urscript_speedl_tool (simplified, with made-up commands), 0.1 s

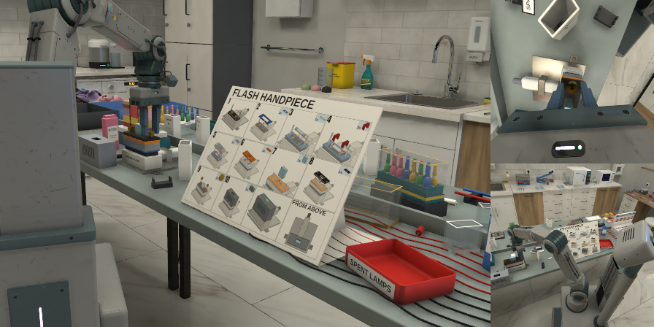R -259 265 1359, -1 100 -1, -55 -1 -83, 32. Base. Camera 384, 1 25 97, 100 -2 0

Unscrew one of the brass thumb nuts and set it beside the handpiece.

speedl(in_tool([0.000, 0.000, 0.000, -0.02, -0.02, 2.24]), a=5)
rq_move(182)
set_base([0.000, 0.000, 0.00])
